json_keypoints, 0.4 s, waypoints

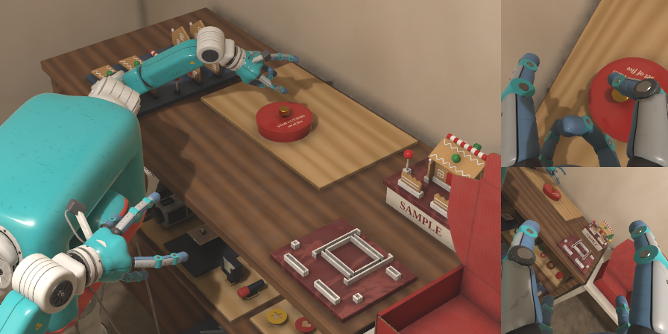R 310 -175 323, 32 91 -28, 94 -34 -5, 126, tips 0 -73 123, 72 0 123, 0 72 123, -72 0 123. L 273 678 129, 67 42 -61, 55 -84 1, 78, tips 0 44 123, 73 0 123, 0 -47 123, 17 0 79. Camera 813 -1088 1204, -27 76 -59, 95 31 -3
{"right": {"points": [271.9, -283.5, 356.8, 241.3, -149.7, 326.7, 378.4, -199.7, 320.0], "thumb": [0.0, -72.6, 123.2], "index": [72.4, 0.0, 123.3], "middle": [0.0, 72.4, 123.3], "ring": [-72.4, 0.0, 123.3]}, "left": {"points": [192.8, 626.8, 202.7, 299.6, 636.5, 129.9, 246.0, 718.8, 128.5], "thumb": [0.0, 44.4, 123.5], "index": [72.8, 0.0, 123.1], "middle": [0.0, -47.3, 123.2], "ring": [17.1, 0.0, 78.8]}}

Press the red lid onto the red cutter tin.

{"left": {"points": [164.7, 652.9, 230.0, 273.6, 666.1, 160.9, 219.4, 747.7, 160.7], "thumb": [0.0, 44.8, 123.0], "middle": [0.0, -46.9, 123.2], "ring": [17.1, 0.0, 79.2]}}
